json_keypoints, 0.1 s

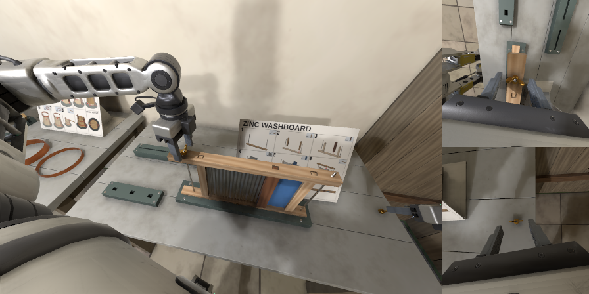R 560 -450 71, 43 21 -88, 42 -91 -1, 54. L 345 255 276, 0 0 -100, 100 7 0, 55. Base. Head 24 45. Camera 115 33 582, 65 29 -70, 41 -91 0
{"right": {"points": [508.6, -474.7, 176.4, 544.6, -416.2, 71.2, 576.0, -483.3, 70.8]}, "left": {"points": [344.7, 255.0, 395.7, 382.1, 257.4, 275.8, 307.7, 252.0, 275.6]}, "base": [0.0, 0.0, 0.000], "head": [0.419, 0.779]}

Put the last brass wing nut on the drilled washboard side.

{"right": {"points": [511.1, -470.7, 168.4, 548.7, -413.2, 63.2, 578.3, -481.0, 62.8]}, "left": {"points": [344.8, 255.0, 395.7, 382.2, 257.4, 275.7, 307.7, 252.0, 275.6]}}
